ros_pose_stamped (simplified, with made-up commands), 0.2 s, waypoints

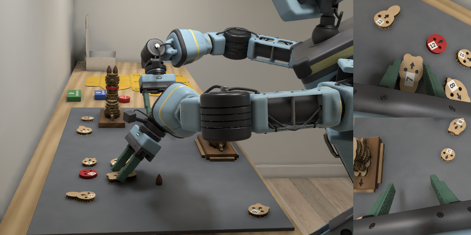R 596 -49 104, -28 50 -82, 87 50 0, 70. L 624 270 30, 52 35 -78, 56 -83 0, 44. Base. Camera 272 1290 515, 19 -94 -30, -98 -21 4
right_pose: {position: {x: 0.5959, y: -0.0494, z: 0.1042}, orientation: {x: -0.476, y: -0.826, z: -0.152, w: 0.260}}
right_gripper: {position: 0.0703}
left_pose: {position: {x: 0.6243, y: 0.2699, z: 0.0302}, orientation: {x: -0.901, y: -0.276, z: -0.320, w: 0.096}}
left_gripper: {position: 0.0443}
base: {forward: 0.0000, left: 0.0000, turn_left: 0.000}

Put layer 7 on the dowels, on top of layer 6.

right_pose: {position: {x: 0.5958, y: -0.0494, z: 0.1043}, orientation: {x: -0.474, y: -0.828, z: -0.152, w: 0.259}}
left_pose: {position: {x: 0.6156, y: 0.2567, z: 0.0562}, orientation: {x: -0.913, y: -0.236, z: -0.324, w: 0.082}}
left_gripper: {position: 0.0354}
base: {forward: 0.0004, left: 0.0001, turn_left: -0.001}
